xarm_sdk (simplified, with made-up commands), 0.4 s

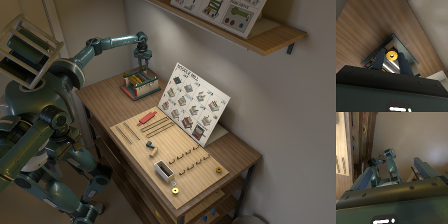R 281 -266 1114, -1 0 -100, -26 -97 0, 110. L 315 716 915, -1 1 -100, 98 -17 -1, 35. Base. Camera 712 -801 1854, -11 75 -65, 99 15 0
right.set_servo_cartesian([281.2, -265.7, 1114.2, -180.0, 0.3, -14.9])
right.set_gripper_position(850)
left.set_servo_cartesian([315.2, 715.7, 914.8, -179.6, -0.2, 80.0])
left.set_gripper_position(268)
base.move(0.0, 0.0, 0.0)

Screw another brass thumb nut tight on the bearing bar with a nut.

left.set_servo_cartesian([315.4, 715.8, 914.7, -180.1, -0.4, 129.8])
